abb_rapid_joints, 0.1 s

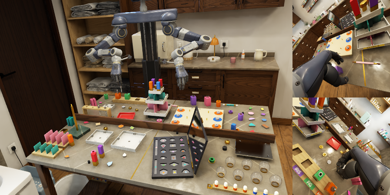R joints 55 58 -96 112 29 -72 54, 474 -138 170, 1 3 -100, 99 12 2, 2, tips 15 36 124, 24 53 125, 6 54 125, -10 42 56, -22 42 51. L joints 76 65 -108 110 26 -65 70, 463 300 132, 1 -2 -100, -94 -34 0, 51, tips 15 -14 124, 24 -80 125, 7 -80 125, -10 -40 66, -21 -39 59. Torso joints 715. Base. Camera 2018 389 752, -89 -20 -40, -18 98 -9
T_ROB_R: MoveAbsJ [55.0,58.3,-96.1,112.3,29.3,-71.5,54.1], vmax, fine, tool0;
T_ROB_R: g_MoveTo 2.3;
T_ROB_R: Set_thumb [15.1,36.2,124.0];
T_ROB_R: Set_index [24.2,53.1,125.4];
T_ROB_R: Set_middle [6.2,53.8,125.0];
T_ROB_R: Set_ring [-10.1,42.0,56.2];
T_ROB_R: Set_little [-22.0,41.9,50.6];
T_ROB_L: MoveAbsJ [76.2,65.5,-108.0,109.8,26.3,-65.2,69.5], vmax, fine, tool0;
T_ROB_L: g_MoveTo 51.3;
T_ROB_L: Set_thumb [14.9,-13.7,124.4];
T_ROB_L: Set_index [23.8,-80.1,125.1];
T_ROB_L: Set_middle [6.7,-79.9,124.9];
T_ROB_L: Set_ring [-10.2,-40.0,65.8];
T_ROB_L: Set_little [-21.4,-38.8,59.4];
Set_torso [715.5];
Set_base [0.0,0.0,0.0];

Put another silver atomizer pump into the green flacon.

T_ROB_R: MoveAbsJ [54.2,56.4,-99.1,116.4,26.5,-73.7,56.6], vmax, fine, tool0;
T_ROB_R: g_MoveTo 0.0;
T_ROB_R: Set_thumb [15.4,48.2,120.0];
T_ROB_R: Set_index [22.3,46.4,122.8];
T_ROB_R: Set_middle [5.6,48.3,122.4];
T_ROB_R: Set_ring [-10.5,41.5,56.9];
T_ROB_R: Set_little [-21.3,41.1,50.8];
T_ROB_L: MoveAbsJ [76.1,65.4,-108.1,109.7,26.2,-65.1,69.6], vmax, fine, tool0;
T_ROB_L: g_MoveTo 51.5;
T_ROB_L: Set_thumb [15.0,-14.3,124.4];
T_ROB_L: Set_index [23.7,-80.0,125.1];
T_ROB_L: Set_middle [6.7,-80.1,124.9];
T_ROB_L: Set_ring [-10.3,-39.9,65.8];
T_ROB_L: Set_little [-20.7,-38.6,58.8];
